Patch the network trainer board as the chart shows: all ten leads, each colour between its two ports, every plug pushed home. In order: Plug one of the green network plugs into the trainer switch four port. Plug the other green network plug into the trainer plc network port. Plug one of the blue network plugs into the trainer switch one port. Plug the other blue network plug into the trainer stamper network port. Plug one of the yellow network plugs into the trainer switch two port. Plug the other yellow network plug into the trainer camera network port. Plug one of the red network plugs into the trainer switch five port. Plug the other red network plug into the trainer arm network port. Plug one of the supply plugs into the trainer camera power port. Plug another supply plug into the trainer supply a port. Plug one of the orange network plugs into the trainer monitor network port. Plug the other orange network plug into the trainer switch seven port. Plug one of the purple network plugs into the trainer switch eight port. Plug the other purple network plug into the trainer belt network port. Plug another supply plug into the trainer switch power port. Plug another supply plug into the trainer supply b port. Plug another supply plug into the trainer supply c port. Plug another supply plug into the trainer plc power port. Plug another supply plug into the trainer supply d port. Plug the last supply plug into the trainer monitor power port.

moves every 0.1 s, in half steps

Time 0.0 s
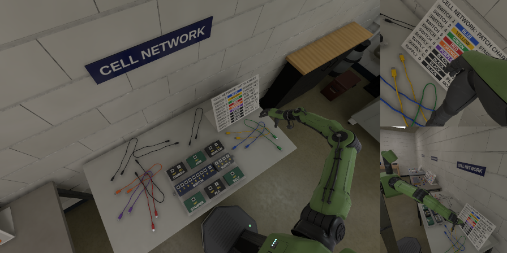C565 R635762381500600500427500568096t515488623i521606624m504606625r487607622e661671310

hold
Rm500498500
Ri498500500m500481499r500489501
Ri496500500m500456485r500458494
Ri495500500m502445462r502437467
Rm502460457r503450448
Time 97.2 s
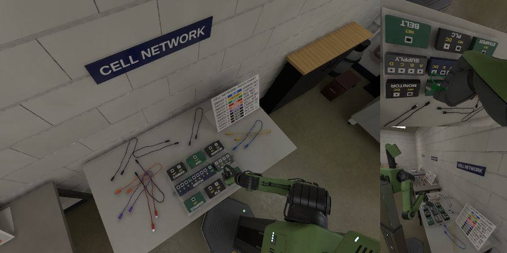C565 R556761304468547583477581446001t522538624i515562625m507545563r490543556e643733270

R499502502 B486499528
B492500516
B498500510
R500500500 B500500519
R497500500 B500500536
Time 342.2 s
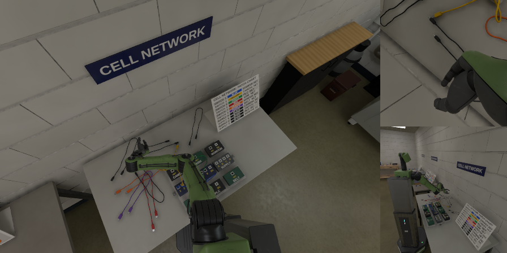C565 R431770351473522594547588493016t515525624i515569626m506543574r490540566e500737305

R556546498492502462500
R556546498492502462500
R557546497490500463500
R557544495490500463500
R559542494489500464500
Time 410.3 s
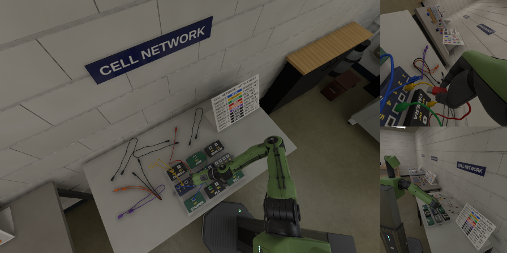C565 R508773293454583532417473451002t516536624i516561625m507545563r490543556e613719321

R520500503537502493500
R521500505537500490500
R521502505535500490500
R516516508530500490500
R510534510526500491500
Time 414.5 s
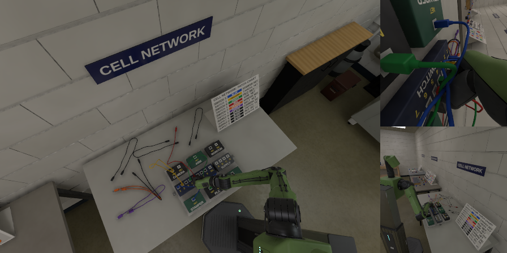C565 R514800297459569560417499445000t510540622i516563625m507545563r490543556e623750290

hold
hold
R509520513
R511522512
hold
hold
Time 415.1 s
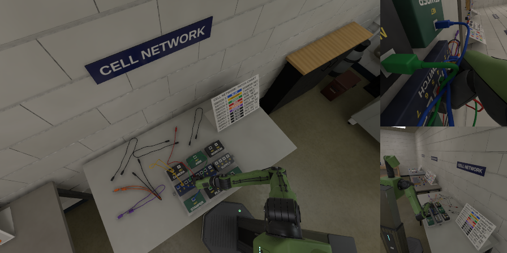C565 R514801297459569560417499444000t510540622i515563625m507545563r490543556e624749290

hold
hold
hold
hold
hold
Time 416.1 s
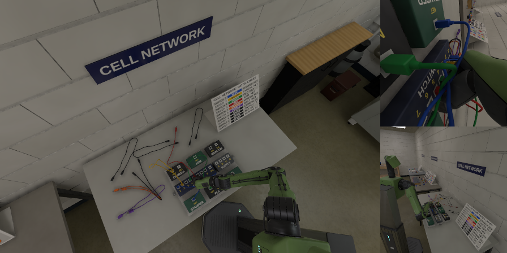C565 R514801297461569560416501445000t513539622i516563626m507545563r490543556e624750289

R503500500
hold
R500496500t506527487i506465483
Rt505520492i504473489m500499502r500499502
Rt503503499i501488496m499500505r500499505
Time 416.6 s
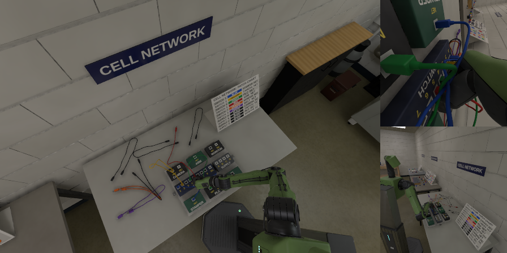C565 R514801297461569560416501445000t513539623i515563626m507545563r490543556e624750289

Rt503492502i500500499m499499508r500498509
Rt502490502i500501500r500498508
Rt502491501i500501500r500499505
Rt500496500m500500502
Rm500500502
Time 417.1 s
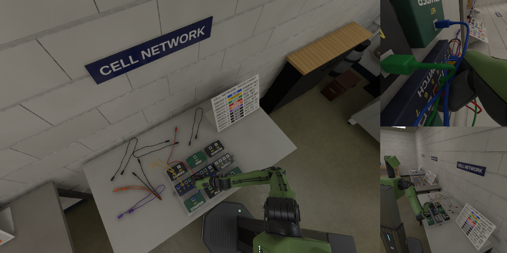C565 R515800297461569561416501445011t515529624i515566626m506544571r490540566e624750289

Rt500501500m500500502
Ri500498499m500500502
Rm500500502
R500498497i500497500
R504488492i499497500
R509474486499498498500
R510456483
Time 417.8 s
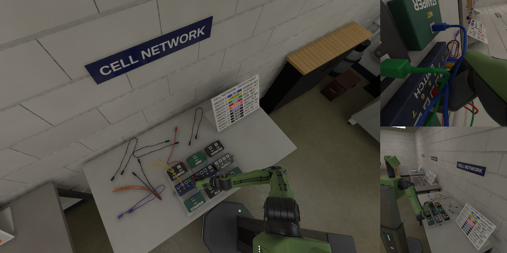C565 R515798296461570560417501445009t515529624i515563625m506543574r490540566e625749291

R508442484500500497500i499500500
R506426488502500496500i500501500
R504416492502504496500t500496500i500505500
R497420510498516497500t500495500i500505500
R491430529493528500500
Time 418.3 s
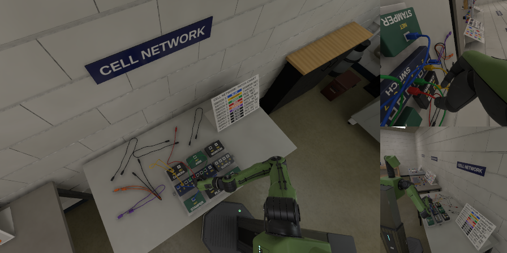C565 R517778294466571562414503449014t515527624i515567625m506543574r490540566e621739304

R485448541492532503500
R480462547492534506500
R481468549490536507500
R484470549491536509500
R487470549491536509500
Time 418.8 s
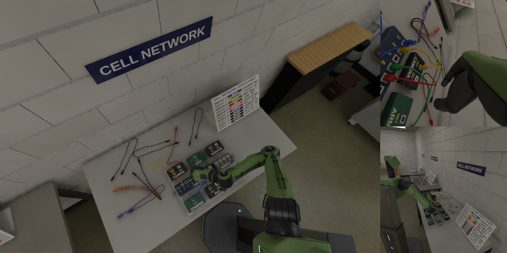C565 R513767306482575563402495479016t515525624i515568626m506543574r490540566e611732314

R488470548493536510500
R491468549494534512500
R494470549494534512500
R494472549495534514500
R495470548495534514500
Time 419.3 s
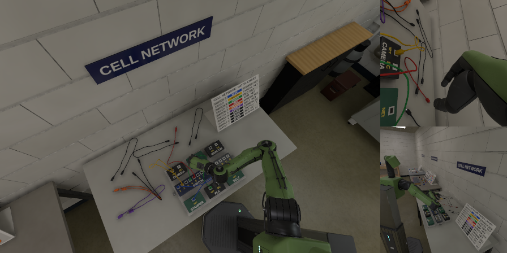C565 R512760320494579562402484512016t515525624i515568626m506543574r490540566e605726320

R498470548497534512500
R500472547498534514500
R501472546496534515500
R503474548497534517500
R504474546497534517500
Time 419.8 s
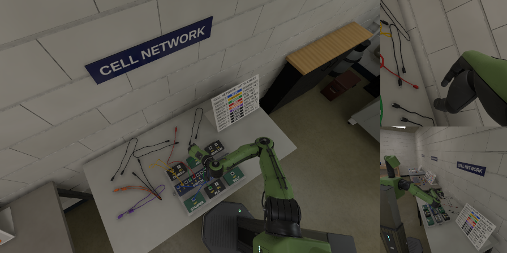C565 R512753332503581559414472543016t515525624i515568626m506543574r490540566e601722323

R507474547499532516500
R507474547500532517500
R509474546499532518500
R509474546499532518500
R510476545500532517500
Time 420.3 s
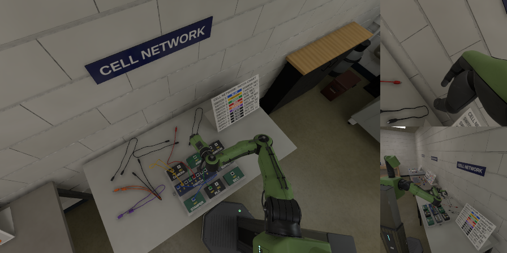C565 R514747345507583556437460567016t515525624i515568626m506543574r490540566e597719325

R512476543501532519500
R512476543501532519500
R513476545501532519500
R515478544501532519500
R515478541501532519500
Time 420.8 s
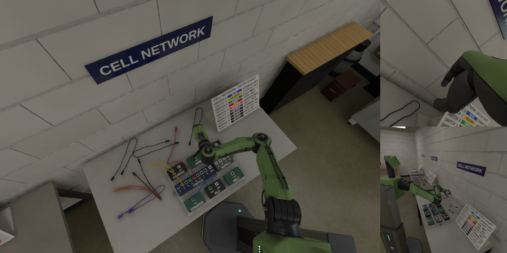C565 R517741357508584553468451581016t515525624i515568626m506543574r490540566e594717326

R514480537501530519500
R511488522501518512500
R506494508
hold
hold
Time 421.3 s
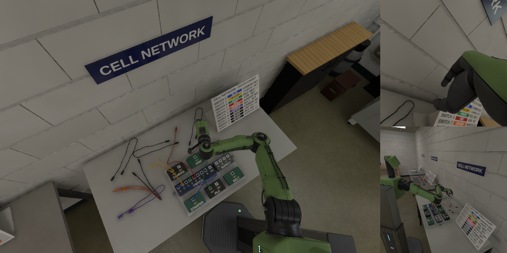C565 R519738362508585553485449585016t515525624i515568626m506543574r490540566e593716327

R500500500500500500500
hold
B500500505
B500500519
B500500538
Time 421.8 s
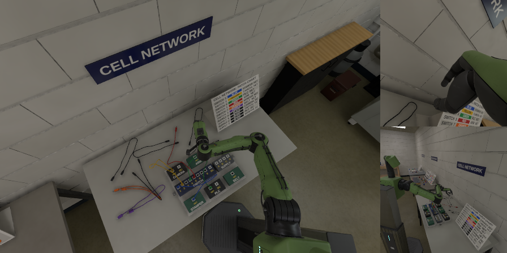C565 R514738359506585553482449584016t515525624i515568626m506543574r490540566e590716326

R497500495 B500500551
R495500496 B500500554
B500500548
B500500533
B501500514
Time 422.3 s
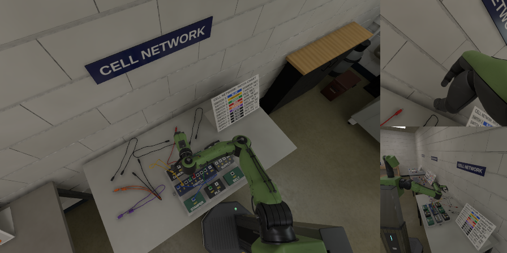C565 R489738342498585553468449580016t515525624i515568626m506543574r490540566e569716323

R503500503 B509500503
R503500501 B524500503
B539500508
B549500512
B555501514
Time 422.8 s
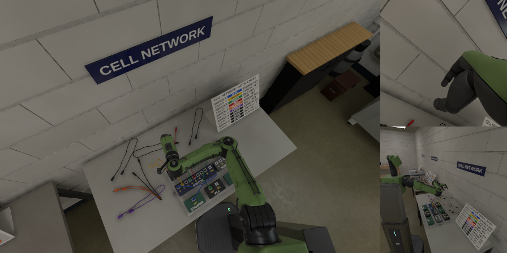C565 R467738338496585553466449579016t515525624i515568626m506543574r490540566e551716321

B556501514
B552501511
B543500509
B530500506
R504498500 B514500504
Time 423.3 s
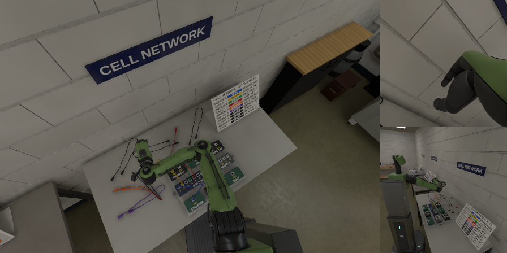C565 R439738331495585553463449578016t515525624i515568626m506543574r490540566e521716316

hold
hold
hold
hold
hold
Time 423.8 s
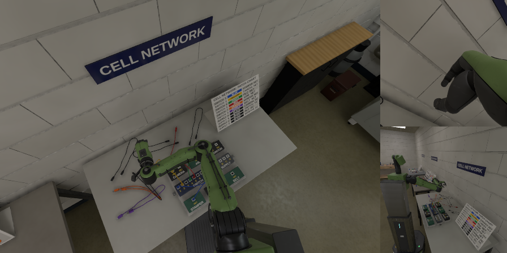C565 R440738331494585553463449578016t515525624i515568626m506543574r490540566e520716316

hold
hold
hold
R500504500
R497514499e500514500
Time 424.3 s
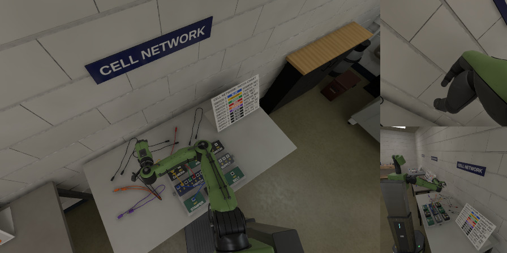C565 R440739331494585553463449578016t515525624i515568626m506543574r490540566e520716316

R499524498e500528500
R500534500e498538501
R500542500e500542500
R500552500e502546499
R499556498e504546499
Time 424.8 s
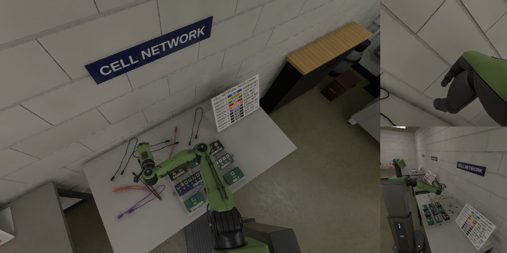C565 R440750331494585553463449578016t515525624i515568626m506543574r490540566e520726316

R499550498e502546499
R499546498e500544500
R499542498e500544500
R497546499e500546500
R497546499e500544500
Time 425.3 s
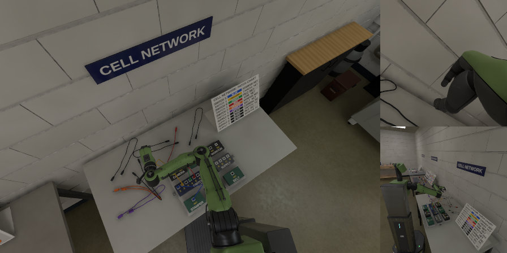C565 R440763331494585553463449578016t515525624i515568626m506543574r490540566e521739316

R499544498e500544500
R499544498e500544500
R499544498e500544500
R499544498e500544500
R499546498e500544500
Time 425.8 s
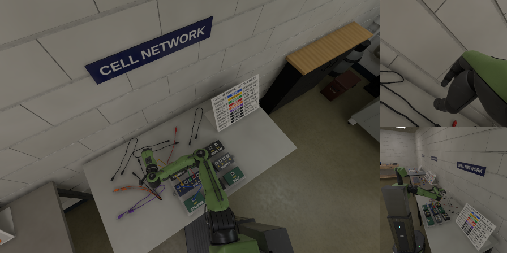C565 R440776331494585553463449578016t515525624i515568626m506543574r490540566e521751316

R498546501e500544500
R498544501e500544500
R499540498e498544501
R499534498e497542499
R499524498e497534499
